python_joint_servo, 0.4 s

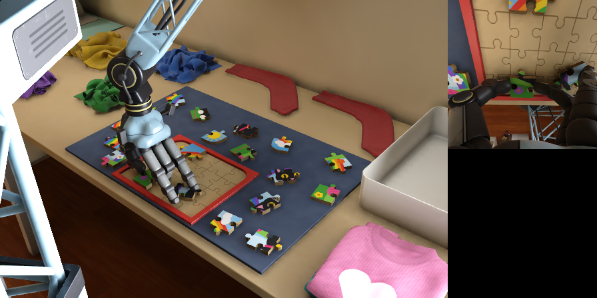R joints 40 88 33 114 63 -40 27, 500 -45 781, -3 -2 -100, -52 -85 3, 41, tips 0 -33 158, 30 117 164, 0 31 160, -30 115 165. Torso joints 808. Camera -423 -435 1520, 81 18 -56, 19 -98 -4
arm.servo_j([0.702, 1.527, 0.569, 1.994, 1.097, -0.693, 0.466])
arm.gripper.move(0.041)
arm.move_thumb(0.000, -0.033, 0.158)
arm.move_index(0.030, 0.117, 0.164)
arm.move_middle(0.000, 0.031, 0.160)
arm.move_ring(-0.030, 0.115, 0.165)
torso.move(0.808)

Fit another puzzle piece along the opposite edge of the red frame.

arm.servo_j([0.711, 1.541, 0.576, 1.988, 1.090, -0.704, 0.461])
arm.gripper.move(0.045)
arm.move_thumb(0.000, -0.035, 0.158)
arm.move_index(0.030, 0.116, 0.164)
arm.move_middle(0.000, 0.033, 0.160)
arm.move_ring(-0.030, 0.115, 0.166)
torso.move(0.809)
